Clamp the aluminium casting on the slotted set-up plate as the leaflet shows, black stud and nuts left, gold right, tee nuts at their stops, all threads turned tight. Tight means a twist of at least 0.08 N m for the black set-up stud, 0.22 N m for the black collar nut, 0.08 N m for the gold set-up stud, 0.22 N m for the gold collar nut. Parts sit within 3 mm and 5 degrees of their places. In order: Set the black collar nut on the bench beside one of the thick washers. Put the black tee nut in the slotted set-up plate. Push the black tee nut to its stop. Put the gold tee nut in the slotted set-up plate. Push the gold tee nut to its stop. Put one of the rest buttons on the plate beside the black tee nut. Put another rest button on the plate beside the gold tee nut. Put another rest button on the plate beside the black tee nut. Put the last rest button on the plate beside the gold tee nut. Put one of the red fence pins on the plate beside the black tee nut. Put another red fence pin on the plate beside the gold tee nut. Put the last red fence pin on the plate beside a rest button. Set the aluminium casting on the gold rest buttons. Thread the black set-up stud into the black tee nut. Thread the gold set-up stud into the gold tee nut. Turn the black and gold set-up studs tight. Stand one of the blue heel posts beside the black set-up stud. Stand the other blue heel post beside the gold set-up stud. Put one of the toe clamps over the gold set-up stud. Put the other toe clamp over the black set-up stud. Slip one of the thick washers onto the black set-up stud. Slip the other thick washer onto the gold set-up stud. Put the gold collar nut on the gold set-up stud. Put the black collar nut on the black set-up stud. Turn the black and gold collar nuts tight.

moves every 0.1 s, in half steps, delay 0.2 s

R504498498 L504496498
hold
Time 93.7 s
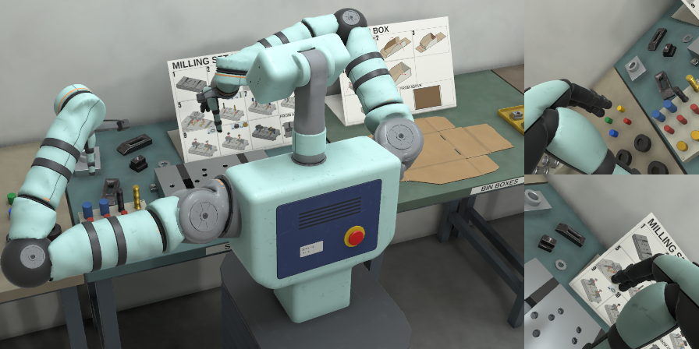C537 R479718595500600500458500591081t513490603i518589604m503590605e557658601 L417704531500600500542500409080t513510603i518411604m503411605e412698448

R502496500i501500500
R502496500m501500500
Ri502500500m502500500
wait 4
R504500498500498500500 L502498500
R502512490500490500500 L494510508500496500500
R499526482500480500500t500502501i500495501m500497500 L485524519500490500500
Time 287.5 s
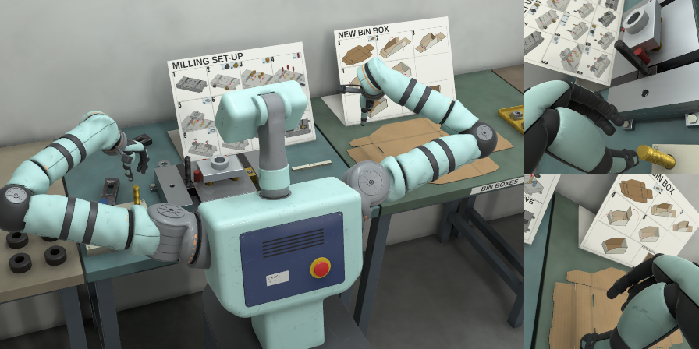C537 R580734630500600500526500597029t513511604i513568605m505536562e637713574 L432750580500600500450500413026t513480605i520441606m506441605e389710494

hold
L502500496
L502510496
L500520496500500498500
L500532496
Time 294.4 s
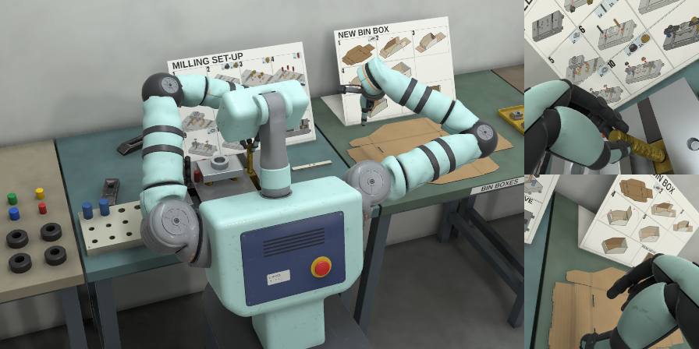C537 R580734630500600500526500597029t513511604i513568605m505536562e637713574 L504751615500600501564500423007t513471604i520452605m505450605e453685566

L496500500500604498500e387594516
L496500500500614498500
L496500500502616500500
L498500500502616500500
L498500500500616500500t499487496
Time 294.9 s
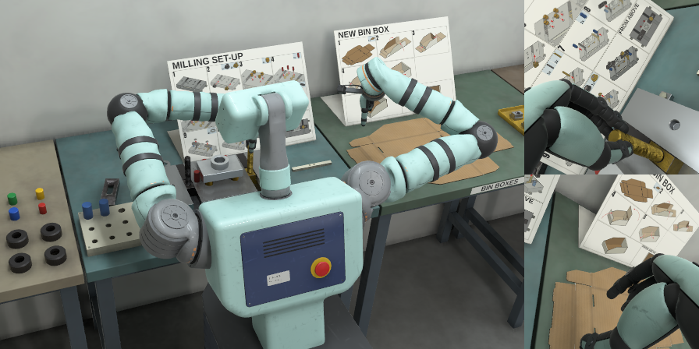C537 R580734630500600500526500597029t513511604i513568605m505536562e637714574 L504751615501600499492499400007t513471604i520452605m505450605e430702569

L498500500500616498500
L498500500500616498500
L500500500500616498500
L500500500500614498500
L500500498500594498500
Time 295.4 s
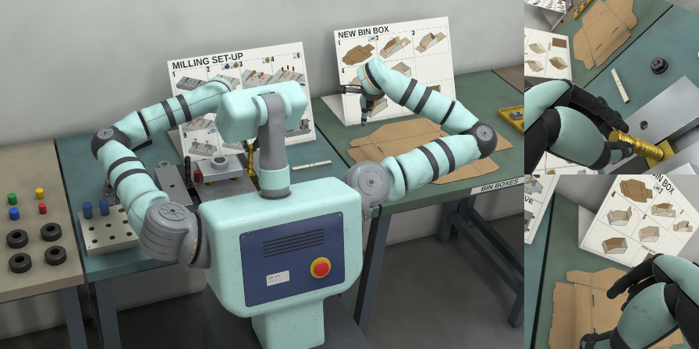C537 R580734630500600500526500597029t513511604i513568605m505536562e637714574 L504751614500600499408499460007t513471605i520452605m505450605e421725571

L502500498500566498500
L502500498502536498500
hold
hold
hold
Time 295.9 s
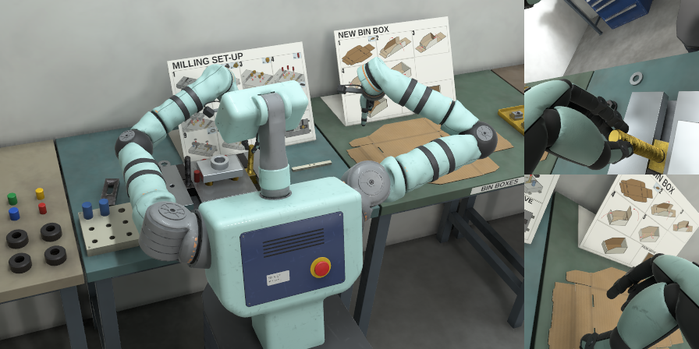C537 R580734630500600500526500597029t513511604i513568605m505536562e637714574 L504751614501600499406501533007t513471605i520452605m505451605e433730577

Ri500501500
Rt500497501i500504501m500500504
Rt500491501i502511501m499504519
Rt500485500i505516500m499524537
Rt500483498i505516498m500544537
Rt500487498i505510498m501545523
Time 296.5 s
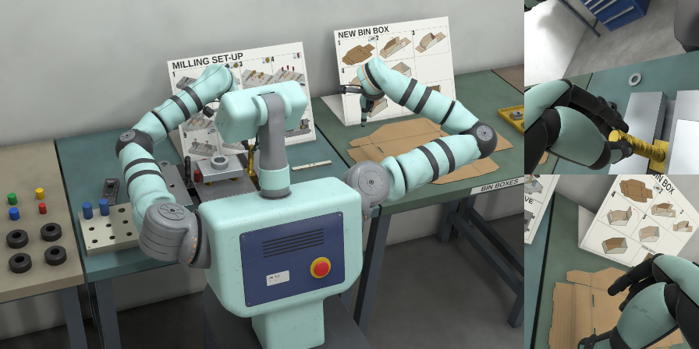C537 R580734630500600500526500597039t512505605i514576606m505537574e637714574 L504751614501600499406501533007t513471605i520452605m505451605e433730577

Rm501533507
Rm501516500
hold
hold
L500496498
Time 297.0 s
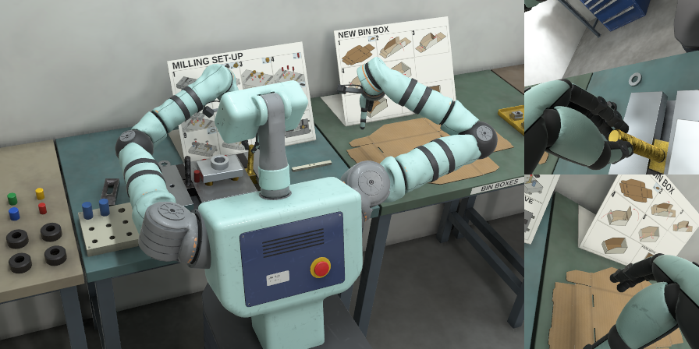C537 R580734630500600500526500597081t512489603i520589604m505588605e637714574 L504751614501600499406501533007t513471605i520452605m505451605e433730577

hold
hold
Lt498487496m500505498
hold
hold
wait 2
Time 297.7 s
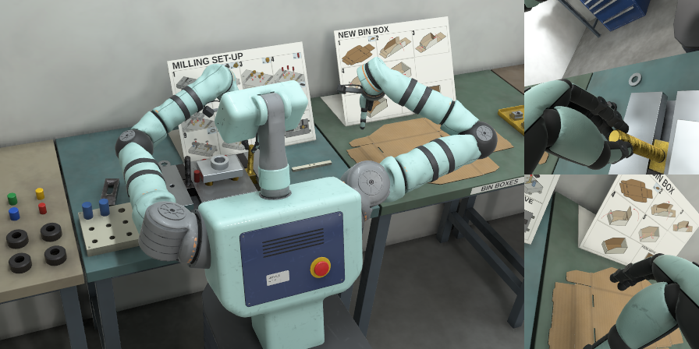C537 R580734630500600500526500597081t512489603i520589604m506589605e637714574 L504751614501600499406501533007t512471605i520452605m505450605e433730577

hold
Lt499494498i499503499m500502499
Lt500501500i500499500m500499500
hold
Lt500501500i500498500m500498500
Lt500502500i500498500m500498500
Lt500503500i500497500m500496500
Lt500508499i500491499m500492500
Li500492500m500494500
Lt500504499i500495500
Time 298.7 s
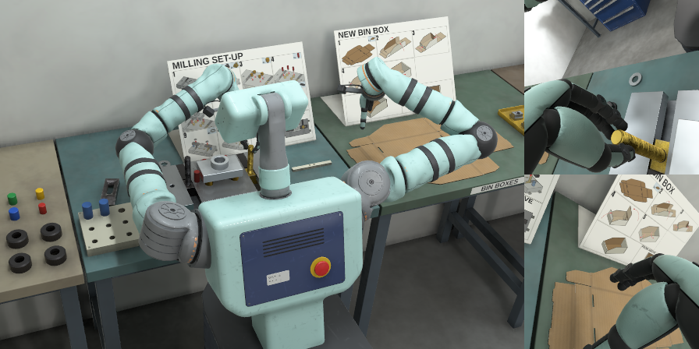C537 R580734630500600500526500597081t512489603i520589604m506589605e637714574 L504751615501600499406501533015t512475605i520448605m505446605e433730577

Lt500501500
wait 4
L498486496
L498470498
R488496494500494500500 L494448496500494500500
R470498491500484500500t500501500i500499500m500499500 L490426494500480500500
